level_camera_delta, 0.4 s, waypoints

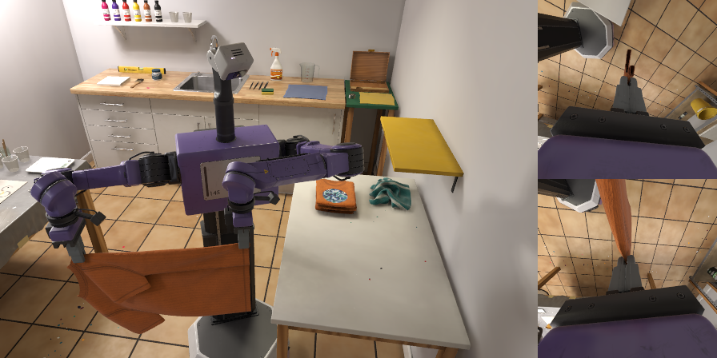R -502 692 719, 1 100 0, 12 0 -99, 4. L -69 692 774, 1 100 0, 12 0 -99, 4. Base. Camera 1094, 0 53 85, 100 0 0

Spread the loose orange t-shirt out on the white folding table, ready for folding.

R500500500500500500497 L500500500500500500497 B489499632
